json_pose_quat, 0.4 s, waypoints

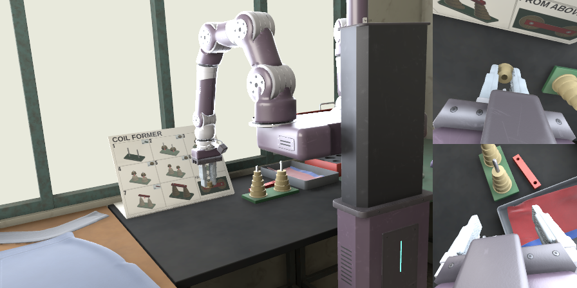R 338 -164 148, 6 68 -73, 99 -11 -2, 93. L 366 269 89, 1 0 -100, 8 -100 0, 25. Base. Camera -832 747 460, 90 -39 -18, -41 -91 -7
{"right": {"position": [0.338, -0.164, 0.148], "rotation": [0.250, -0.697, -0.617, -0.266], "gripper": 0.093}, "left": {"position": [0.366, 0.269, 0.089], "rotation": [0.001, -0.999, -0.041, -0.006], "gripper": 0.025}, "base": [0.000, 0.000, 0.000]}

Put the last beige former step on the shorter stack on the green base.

{"right": {"rotation": [0.247, -0.698, -0.618, -0.264]}, "left": {"position": [0.362, 0.230, 0.143], "rotation": [-0.005, -0.999, -0.042, 0.000], "gripper": 0.000}}
